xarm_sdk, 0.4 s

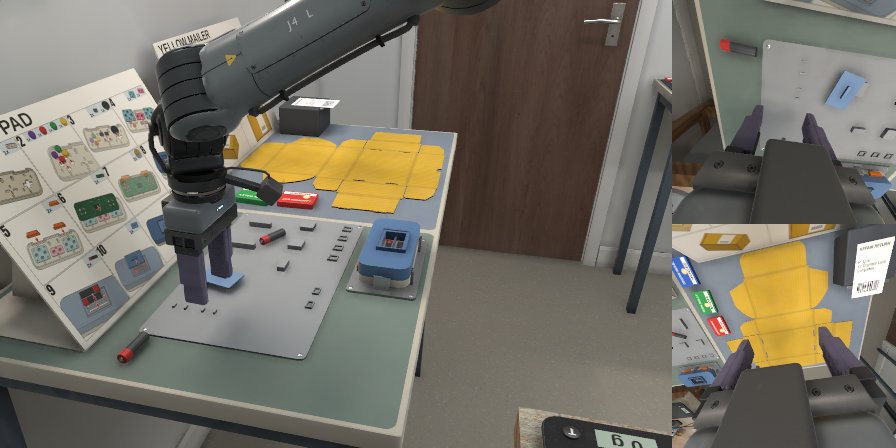R 370 -268 257, 0 0 -100, 0 -100 0, 94. L 318 389 69, 0 0 -100, -6 -100 0, 58. Base. Camera 9 964 470, 21 -87 -45, -97 -24 0
right.set_servo_cartesian([369.6, -268.2, 256.9, 180.0, 0.0, 0.0])
right.set_gripper_position(850)
left.set_servo_cartesian([317.9, 388.6, 69.2, -179.9, -0.2, -3.2])
left.set_gripper_position(520)
base.move(0.0, 0.0, 0.0)

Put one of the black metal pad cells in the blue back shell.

right.set_servo_cartesian([369.9, -268.2, 256.7, 180.0, 0.0, 0.0])
left.set_servo_cartesian([377.5, 449.9, 63.6, -180.1, -0.2, -4.1])
